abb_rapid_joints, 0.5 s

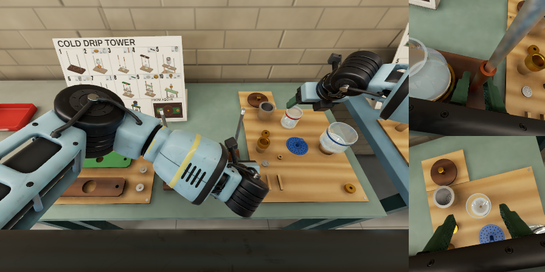R joints 110 55 -98 97 -114 60 -130, 606 -321 134, 44 1 -90, 0 -100 -1, 76. L joints 103 -6 -116 100 32 -90 121, 446 -81 57, 71 0 -70, 0 -100 0, 24. Torso joints 421. Base. Head 0 55. Camera 179 0 569, 57 0 -82, 0 -100 0
T_ROB_R: MoveAbsJ [110.2,54.8,-97.8,97.4,-114.4,60.0,-129.6], vmax, fine, tool0;
T_ROB_R: g_MoveTo 76.3;
T_ROB_L: MoveAbsJ [103.4,-6.0,-116.3,100.3,31.7,-89.6,120.9], vmax, fine, tool0;
T_ROB_L: g_MoveTo 24.2;
Set_torso [420.5];
Set_base [0.0,0.0,0.0];
Set_head [-0.1,55.0];

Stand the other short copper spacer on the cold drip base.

T_ROB_R: MoveAbsJ [110.3,54.9,-97.8,97.5,-114.4,60.0,-129.5], vmax, fine, tool0;
T_ROB_L: MoveAbsJ [103.7,-6.1,-115.5,102.6,32.1,-91.9,121.5], vmax, fine, tool0;
T_ROB_L: g_MoveTo 37.4;
Set_base [0.2,0.0,0.0];
